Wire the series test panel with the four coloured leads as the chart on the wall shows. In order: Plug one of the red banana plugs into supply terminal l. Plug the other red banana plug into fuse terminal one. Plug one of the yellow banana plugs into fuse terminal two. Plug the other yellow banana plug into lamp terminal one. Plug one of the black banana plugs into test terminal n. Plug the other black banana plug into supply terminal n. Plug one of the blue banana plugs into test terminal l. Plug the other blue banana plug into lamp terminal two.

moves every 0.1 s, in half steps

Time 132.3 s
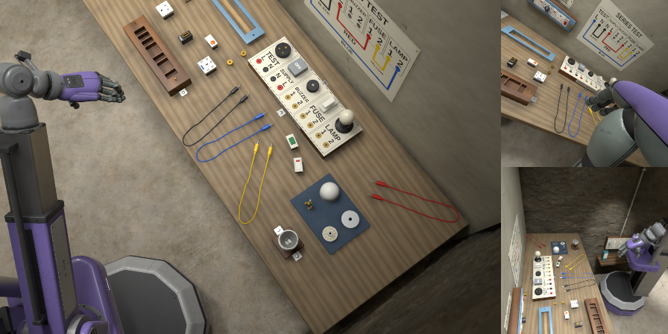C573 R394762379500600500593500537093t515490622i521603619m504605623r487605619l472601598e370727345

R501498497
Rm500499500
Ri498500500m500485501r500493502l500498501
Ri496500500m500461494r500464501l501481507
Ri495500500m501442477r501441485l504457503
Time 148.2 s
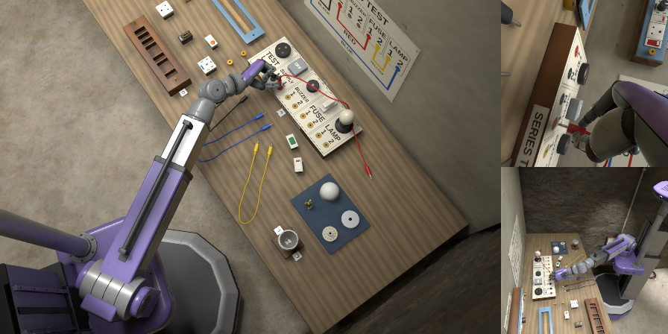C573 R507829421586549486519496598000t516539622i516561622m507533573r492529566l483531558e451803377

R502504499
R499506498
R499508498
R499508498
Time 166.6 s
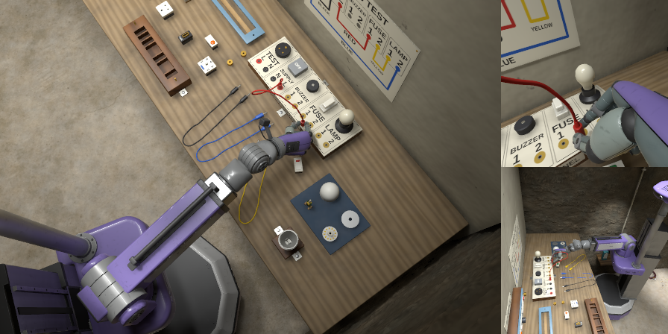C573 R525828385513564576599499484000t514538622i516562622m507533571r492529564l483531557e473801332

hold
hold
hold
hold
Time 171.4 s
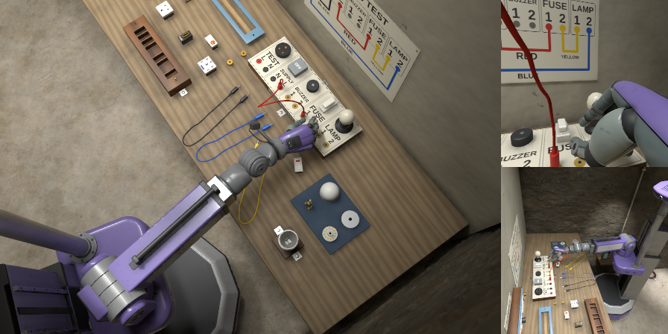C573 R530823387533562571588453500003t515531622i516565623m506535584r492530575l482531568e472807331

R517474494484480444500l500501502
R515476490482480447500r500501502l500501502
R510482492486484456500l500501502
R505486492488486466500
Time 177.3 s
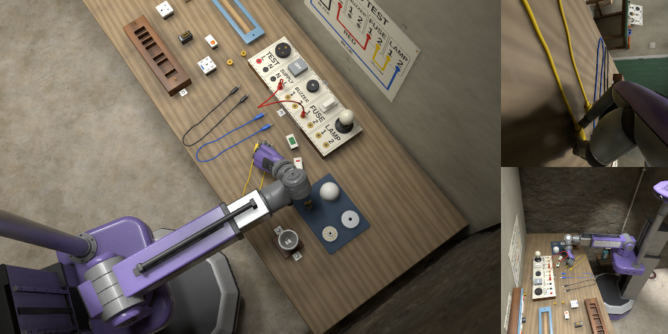C573 R501845368517575563403502525000t514533622i516560622m506537586r492532578l482533570e498805320

R499500498i499503501
Rt501505500i499504501
Rt502500500
Ri500499500
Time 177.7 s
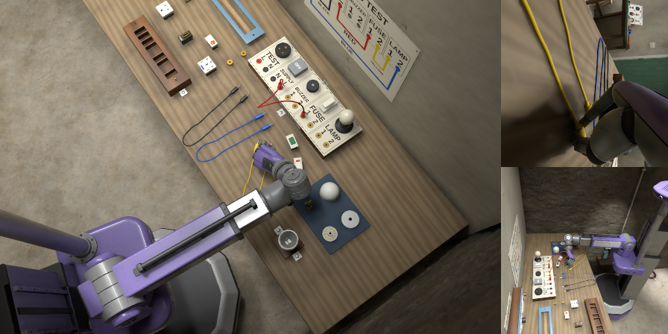C573 R501845368517575563403502525000t513536622i516564622m506537586r492532578l482533570e498805320

Ri501496499
hold
hold
Ri500502501
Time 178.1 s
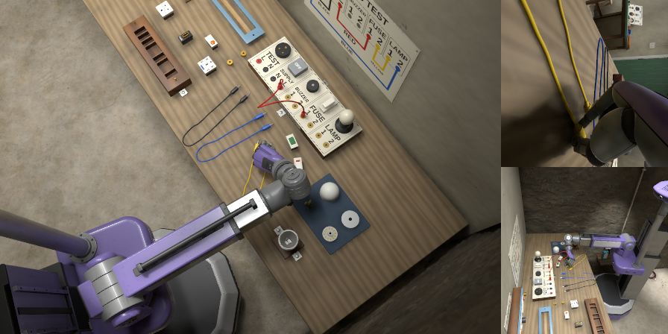C573 R501845369517575563403501525000t514535622i516561622m506537586r492532578l482533570e498805320

Ri499503501
hold
Ri500499500
Ri501496499
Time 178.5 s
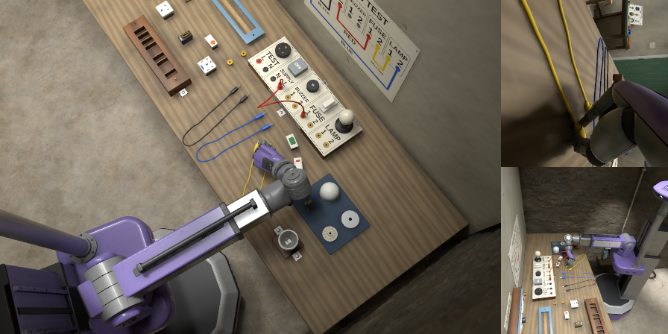C573 R501846368517575563403501525000t513536622i516564622m506537586r492532578l482533570e498805320

hold
Ri501496499
Ri499502501
Rt501501500i499507501
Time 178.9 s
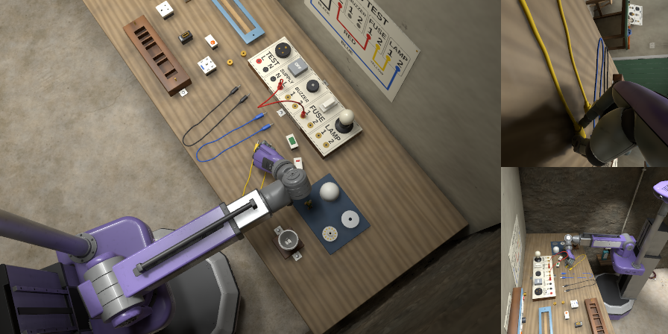C573 R501845368517575563403501525000t514535622i516561622m506537586r492532578l482533570e498805320

Rt502506498i500503500m500499499r500499499l501500500
Rt503512496i501494499m501498496r500499496l501499497
Rt503516494i502488497l502499496
Rt502512496m500498496r500499496
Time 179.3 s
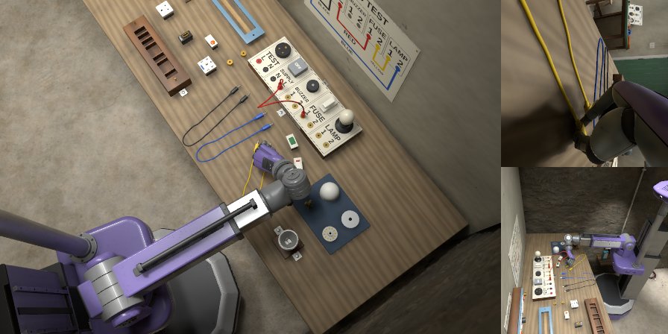C573 R501845368517575563403501525000t515540621i516564622m507536585r492531575l482532568e498805320

Rm500498496r500499496l502500496
Rm500498496r500499496l501499496
Rm500498496r500499496
Rm500498496r500499496l501499496
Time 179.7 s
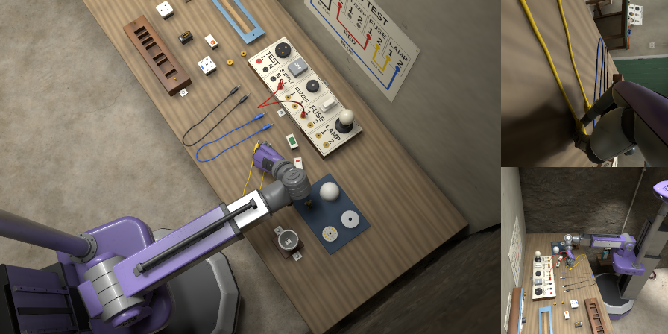C573 R501845368517575563403501525000t515541621i516563622m506535582r492529571l483531563e498805320

Rm500498496r500499496l501500496
hold
R499498498t502511496i502488498m501499496r500499496l500500497
R502484499501500497500t502512495i502487497m501499496r500499496
R506466500504500494500t501510496i501489498m500499496r500500496l500500498
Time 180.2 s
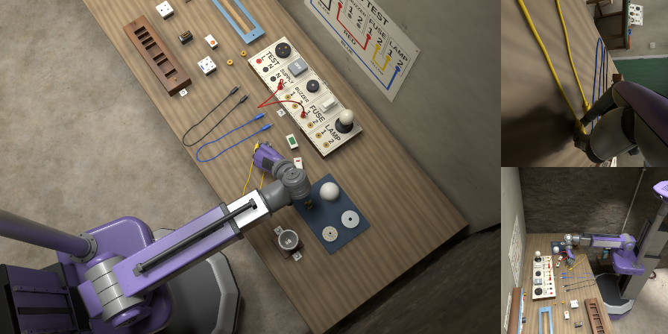C573 R501844369518575564403502525000t515541621i516563622m507534579r492528566l483530558e498805320

R511444500507500489500t500506498i500494499m500499496
R513426500508500486500t500504499i500497500m500499496l501501500
R515408499512504485500m500499496r499501499l501501502
R517400500518510485500t501507497i501495499m500499496
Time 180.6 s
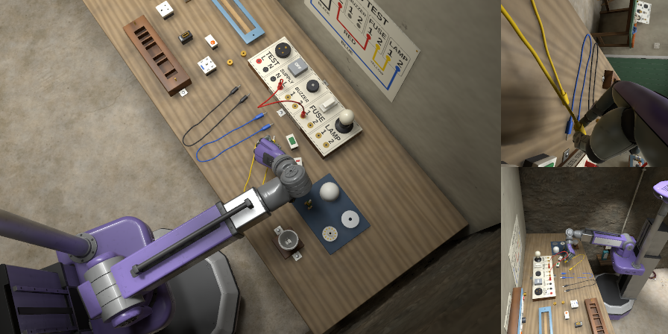C573 R504828369526569568404509527000t515540621i516563622m507533574r492529565l483531557e497794318

R515412499527520492500t501509497i501493499m500499496r499501498l500500501
R510436498536530504500t501510496i501491498
R511454500541536513500t501510496i502489498m500500498
R514462503545540518500t501511495i502487497r500500498l501500500
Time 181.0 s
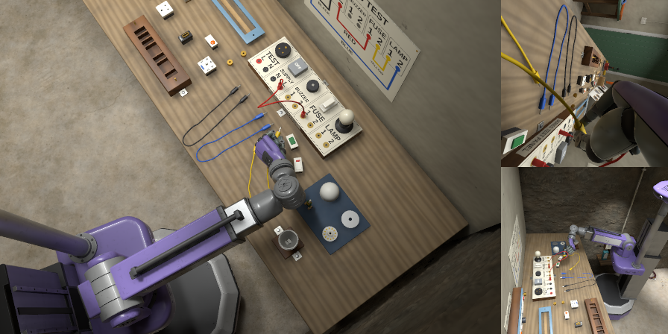C573 R507815370539553575412498547000t515541621i516563622m507532571r492529565l483531557e492789310

R527464509544540522500t501512495i502487497m500500499
R539462513544540526500t502514494i502485496
R547464519543538529500t502515494
R548464521543536531500
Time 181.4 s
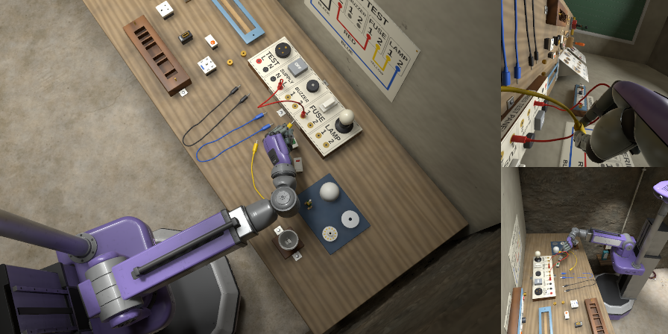C573 R516807373551540577430467563000t515541621i516563622m507532571r492529564l483531557e489796306

R547462523542536533500
R544462522541534536500
R539462520539532537500
R537462518540532539500
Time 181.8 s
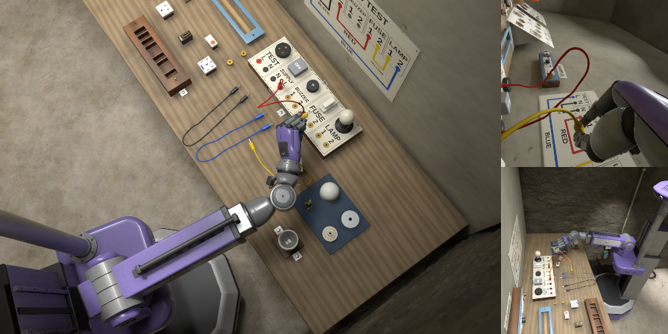C573 R525800378559533574457436563000t515541621i516563622m507532571r492529564l483531557e488800310

R532462518541530540500
R527462516539528543500
R525466514537526544500
R525472510536526546500
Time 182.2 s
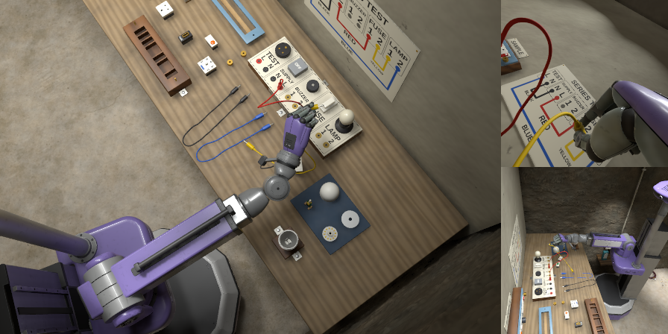C573 R531793381562532571490413548000t514541621i516563622m507532571r492529564l483531557e484801316

R524486506533524550500
R521502505529522551500
R518516504528520552500
R516524503526520554500
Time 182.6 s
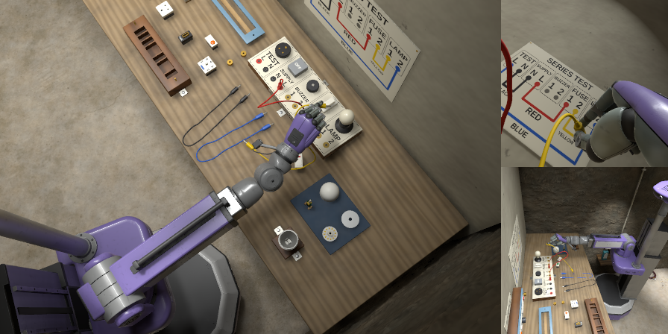C573 R535794382560540570527408529000t514541621i516563622m507532571r492529564l483531557e481801321

R513528500525520557500
R510528498523518557500
R509530495521516558500
R504530494521514558500
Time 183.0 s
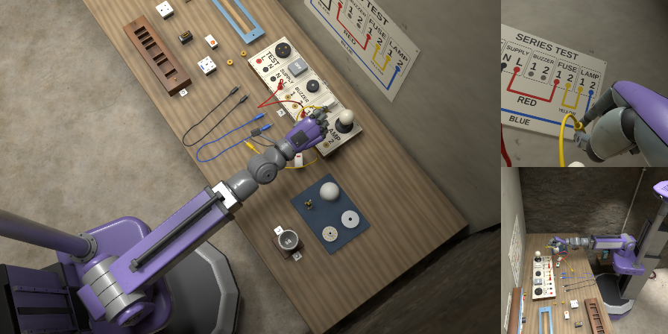C573 R537800382552549570560420511000t514541621i516563622m507532571r492529564l483531557e477800325

R500530494520514559500
R495532493517512558500
R492532490517512558500
R491532486517512558500
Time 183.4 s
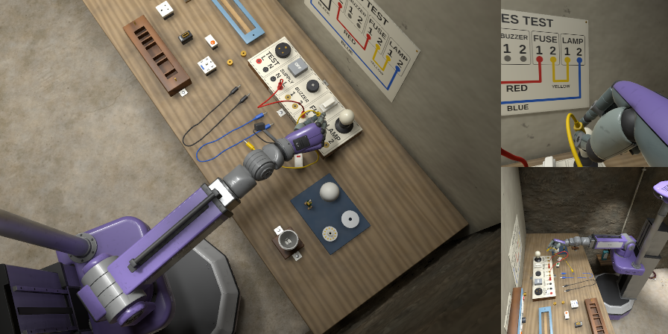C573 R535807381534557575589454494000t514541621i516563622m507532571r492529564l483531557e475797327

R488532485517510558500
R487536483514508556500
R486542484510506550500
R486550484506506545500
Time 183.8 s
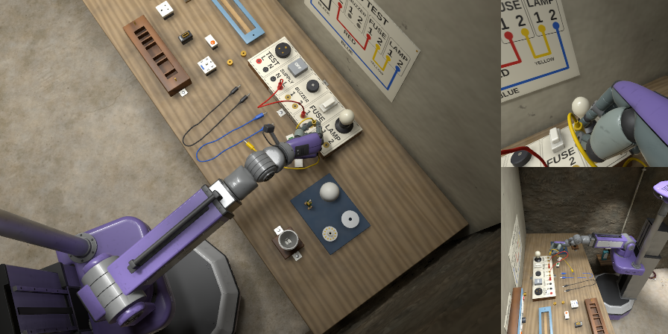C573 R532816379517559579599490486000t514541621i516563622m507532571r492529564l483531557e476795325

R489554487501504532500
R492552490496502518500
R495544493495500508500
R498534494496500506500t503513495i502487497m500500499
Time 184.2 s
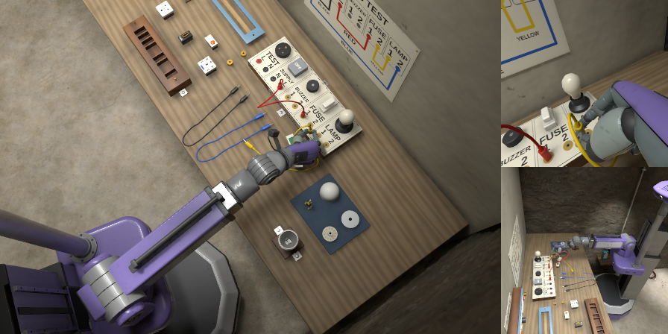C573 R530826377511562578599502485000t514541621i516563622m507532571r492529564l483531557e477799325

R499520496t502509497i501492498
R499508498t501506498i500494499m501500500
Rt501507498m500500502r500500499l501500502
hold
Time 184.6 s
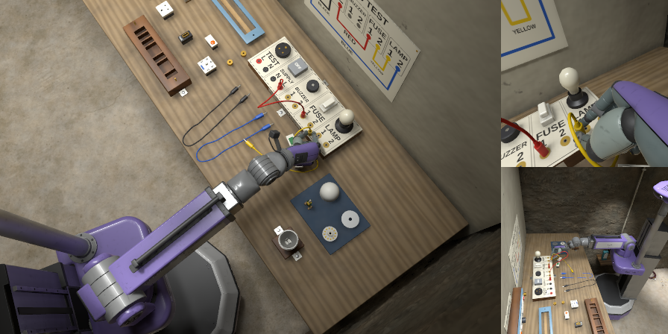C573 R530828377510563577599504485000t514540622i516563622m507533571r492529564l483531557e478801325

Ri501493499m500500502r499500500
hold
hold
R503498514499500503500
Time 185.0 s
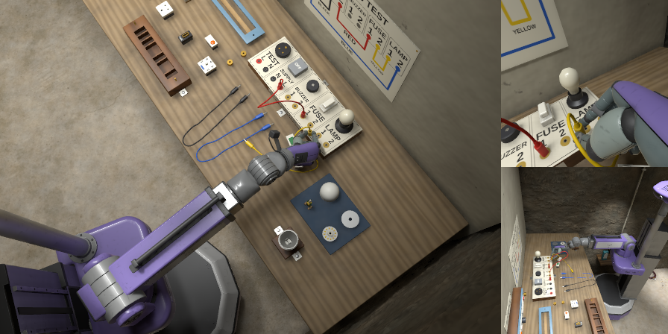C573 R530828377510563577599503485000t514540622i516563622m507533572r492529565l483531558e478801325

R505500532496500508500
R506500540495500510500
R507500536497500510500
R504502528498498507500
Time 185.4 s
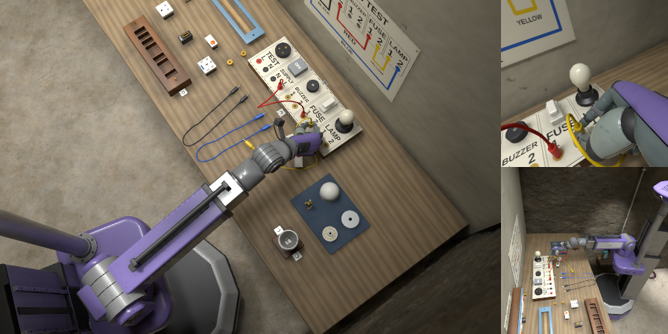C573 R531829385506565576598509485000t514540622i516563622m507533572r492529565l483531558e481799332

R503502520498500505500
R501504508499500503500
R501506502
R501508497
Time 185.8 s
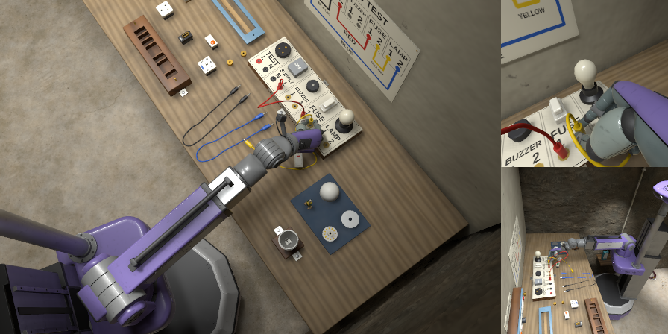C573 R532830387504566575598511485000t514540622i516563622m507533572r492529565l483531558e482799335

R501508497
hold
R499502496
hold
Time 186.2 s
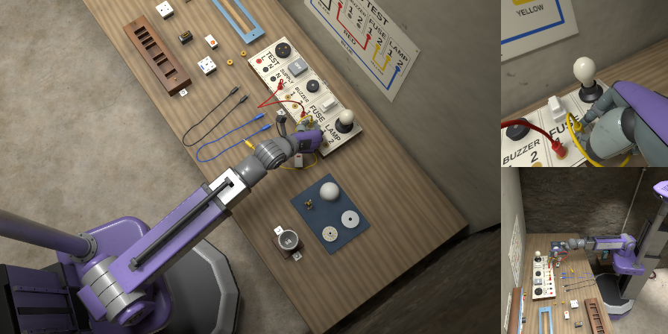C573 R532831387504566575598511485000t515540622i516563622m507533572r492529565l483531558e482800335

hold
hold
Rt502512496i502490498m500500501l501500502
R500504500t502516493i502486496l501500501
R500508500i502485496m500500499r500500498
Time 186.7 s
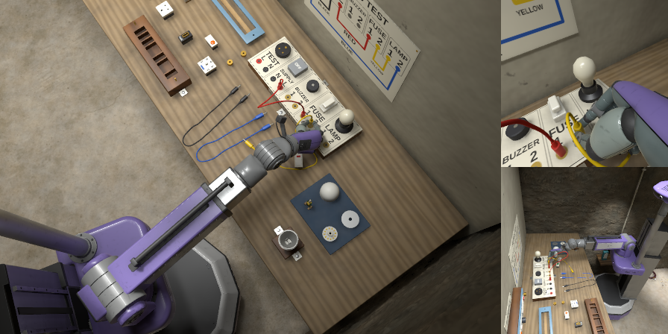C573 R532832387505566575598511485000t515541622i516563622m507533572r492529566l483531558e482800335

R499512498t502518492i502484495l501500500
R499514498t502520491i503480494
R499514498t503524488i504477492m500500499
R499514498t503526486i504473490r500500498
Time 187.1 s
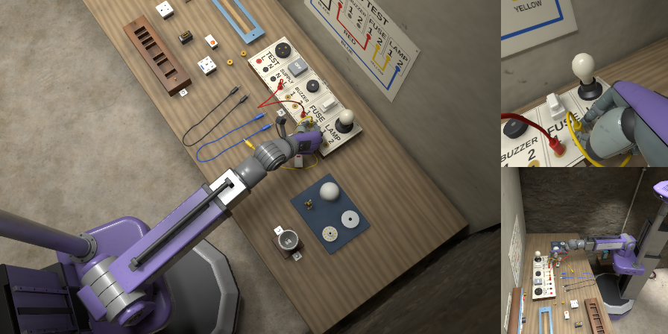C573 R531833387505565575598510485000t516541622i516562622m507533571r492529565l483531557e482802334

R500516500t504529484i505470489
R500518500t504531482i503468486l501500500
R501520502
R501520502i505468486
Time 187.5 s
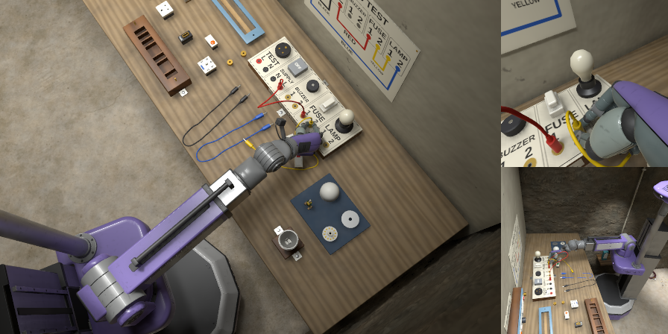C573 R531835387505565576598510485000t517541622i517562622m507533571r492529565l483531557e482804334

hold
hold
hold
R500502500t502530483i504470488l500500501
R499492498t500518491i502480494m500500503r499500503l501500503
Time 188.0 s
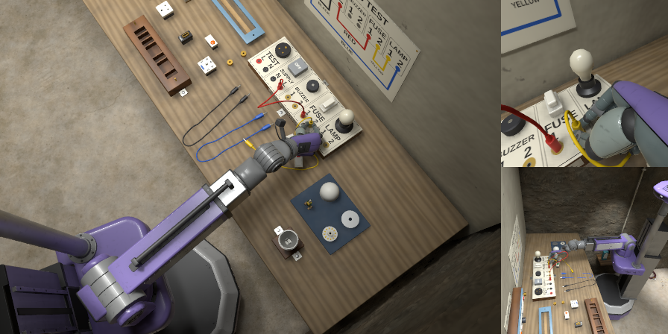C573 R531835387505565576598510485000t517541622i517562622m507533571r492529564l483531557e482804334

R499490498t498499498i499495499m499502510r499502510l500501507
R500492496t499489500i499502500r499501508l500501509
R498494488t500489500i500503501r500501506
R494492477t500490500i499504500m500502507r500501503
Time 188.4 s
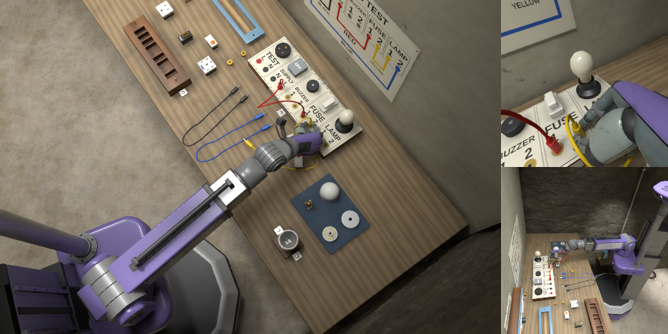C573 R531834386505566575598511485000t515534622i516563622m506535580r491530573l483531565e482802334

R490478461500496500500t500496500i500502500m500502507r500501503l500501502
R484462451498492501500r500501503l500501502
R481460454497480499500r500501503l500501502
R480468463496470500500t500501500l500501504
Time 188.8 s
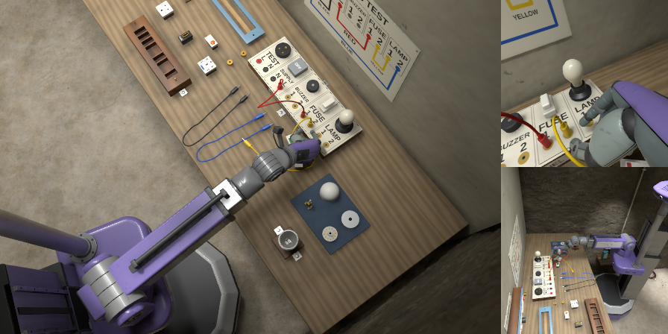C573 R528829378500567575599510491006t515530621i516565622m506537587r492531577l482532567e481798325

R476476475496464500500
R470478481495460498500
R462482490497460497500l500500501
R459482498497458497500
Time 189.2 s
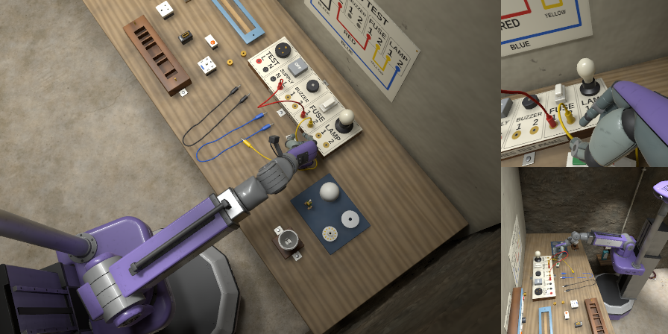C573 R522825374482569570598509516005t515530621i516565622m506537587r492532579l482533570e483794318

R459484504495458498500
R459484511495458498500
R459486515497458497500
R459486515497460497500
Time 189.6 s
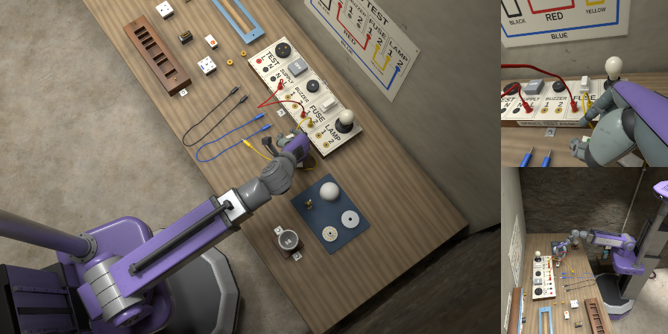C573 R513822376465572560590508543005t515530621i516565622m506537587r492532579l482532570e485791318

R459488517496460495500
R459488517496460495500
R460488519497462497500
R465488515499466498500
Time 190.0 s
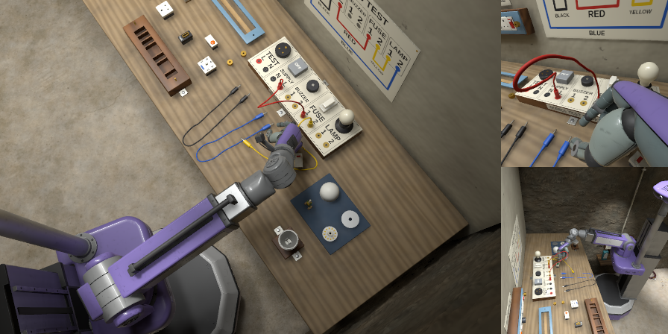C573 R504820379454575547576506565005t515530621i516565622m506537587r492532579l482532570e488788321

R478492510499480498500
hold
hold
hold
hold
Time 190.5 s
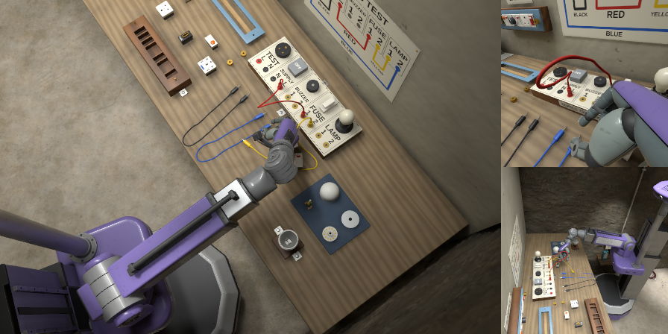C573 R502819381450576543570506571005t515530621i516565622m506537587r492532579l482532570e489787323

B495499500
B483496500
R496496495 B471493500
B468493500
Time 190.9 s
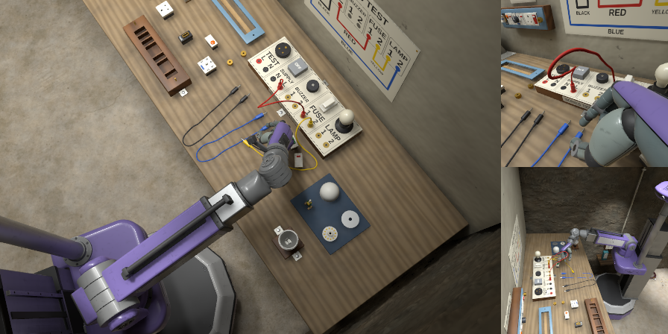C573 R496819377450576543570506571005t515530621i516565622m506537587r492532579l482532570e483787319

B477495500
hold
hold
hold
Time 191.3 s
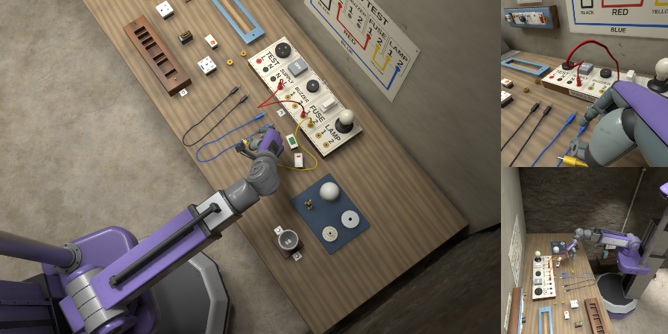C573 R491819373450576543570506571005t515530621i516565622m506537587r492532579l482532570e478787316

hold
hold
hold
hold
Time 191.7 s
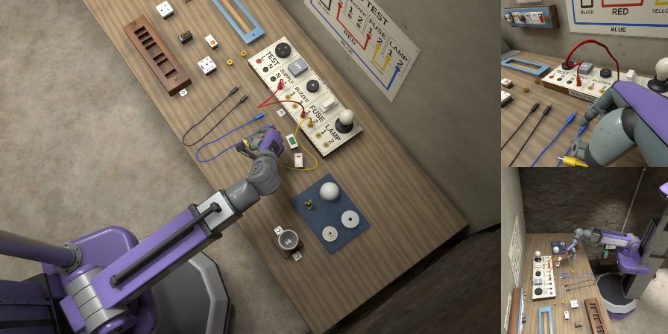C573 R491819373450576543570506571005t515530621i516565622m506537587r492532579l482532570e478787316

R492512501
R482528504
R479546506
R481558505
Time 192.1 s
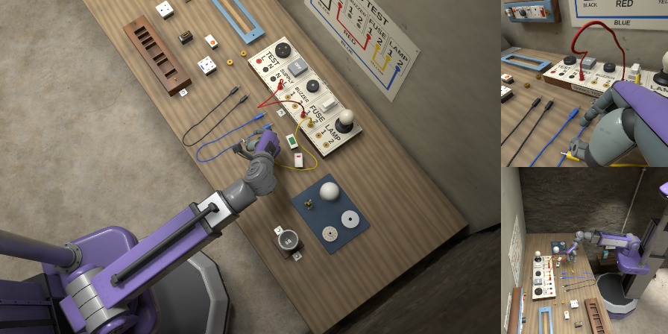C573 R488826374450575543570506571005t515530621i516565622m506537587r492532579l482532570e476791316

R485560501
R492552501
R497540499500500500500
R499530498
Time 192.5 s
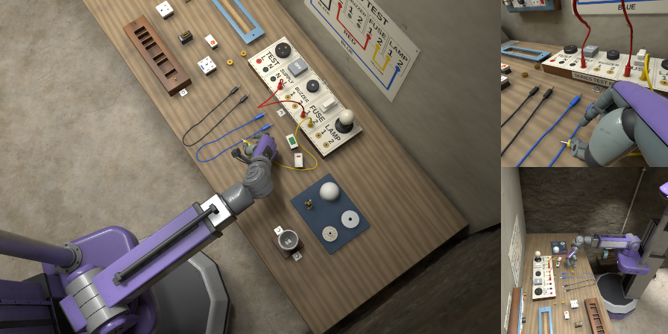C573 R486836375450575543570506571005t515530621i516565622m506537587r492532579l482532570e474800317

R501516497
hold
hold
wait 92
R496510500500496500500
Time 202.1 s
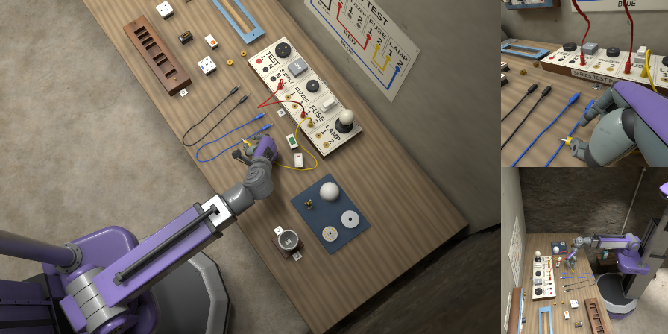C573 R487838375450575543570506571005t515530621i516565622m506537587r492532579l482532570e474802317

R492522501500492500500
R491528503500492500500
R492526503500494500500
R496522500
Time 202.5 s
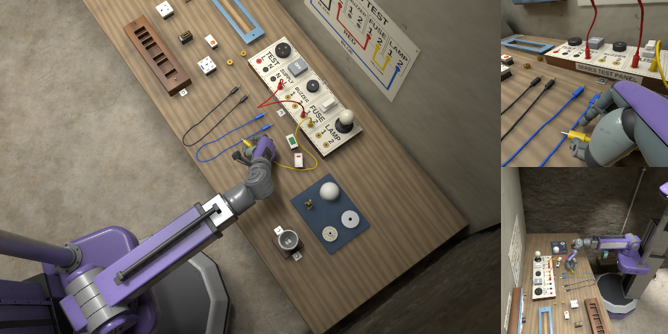C573 R485843376448575540566506574005t515530621i516565622m506537587r492532579l482532570e474806318

R497516499
R499508498
R499504498
R499502498
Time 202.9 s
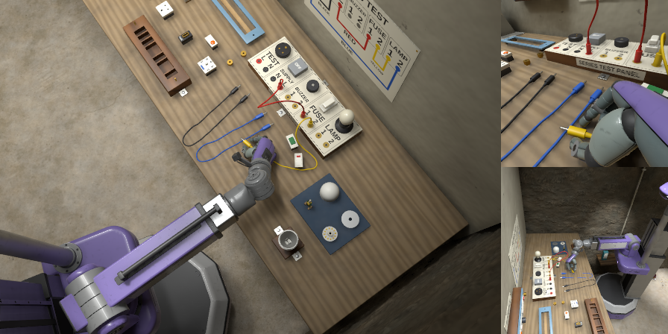C573 R485845376448575540566506575005t515530621i516565622m506537587r492532579l482532570e474808318

hold
Ri499500500
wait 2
Rt500499500i499502500
Rt500503500
Rt500504500i500501500
hold
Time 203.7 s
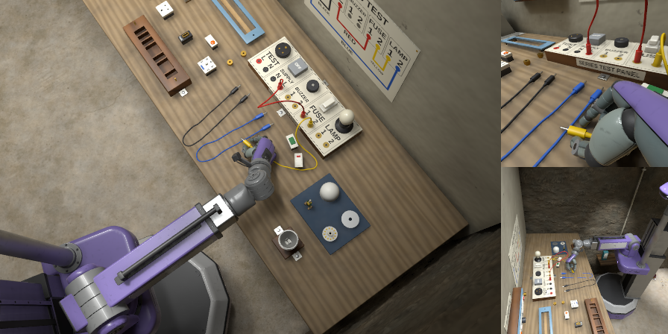C573 R485845376448575540566506575004t515532622i516565622m506537587r492532579l482532570e474808318

Rt500504500
hold
Rt500503500
Rt500503501i499506501
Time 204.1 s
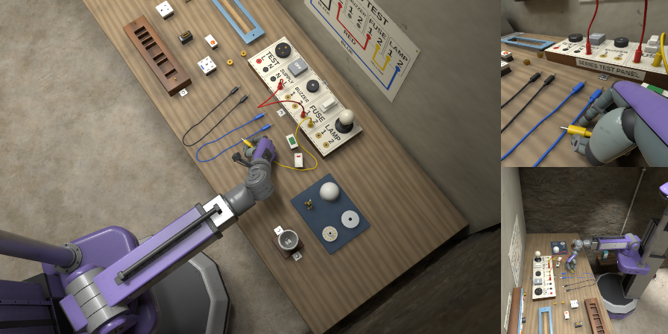C573 R485845376448575540566506575000t516536622i516565622m506537587r492532579l482532570e474808318

hold
Rt499503500
Rt499505500
hold
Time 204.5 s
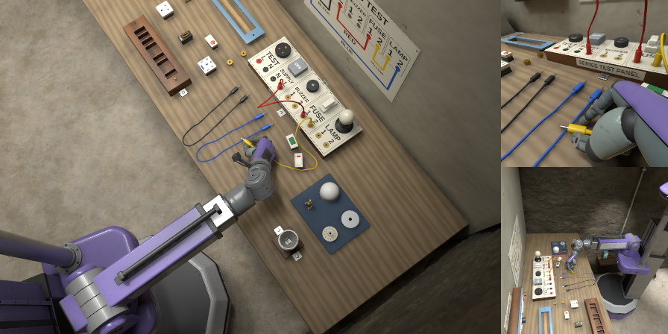C573 R485845375448575540566506575000t516539622i516567623m506537587r492532579l482532570e474808318

Rt499505500
Rt500503498i500497499
Rt500508496i501490498m500498497r500499497l500499499
Rt500513494i501485497m500498496r500499496l501499496
